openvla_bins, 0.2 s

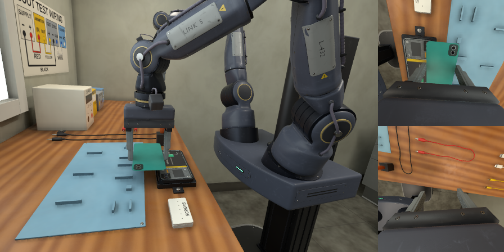R -133 -219 915, -8 96 28, -45 -28 85, 80. L -99 69 503, -7 96 27, -97 -1 -23, 73. Camera 1085, 7 -96 -27

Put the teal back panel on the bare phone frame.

128 128 128 128 128 128 185 129 128 129 128 128 128 159
